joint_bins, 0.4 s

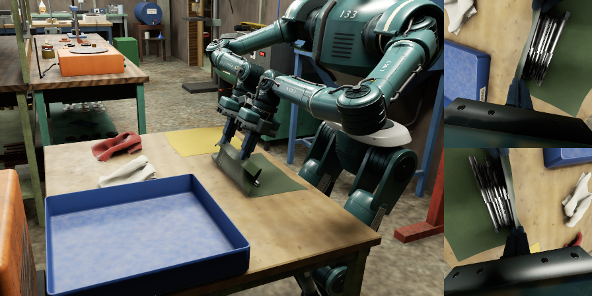R joints 67 31 -90 119 45 -88 -2, 409 -74 93, 37 0 -93, 93 1 37, 2. L joints 66 28 -89 117 44 -89 -1, 412 58 95, 38 0 -93, -93 0 -38, 2. Torso joints 434. Base. Camera 873 958 518, -37 -85 -37, -92 40 2

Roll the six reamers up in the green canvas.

117 129 110 147 83 122 152 0 118 129 111 146 85 123 150 0 128 128 128 128
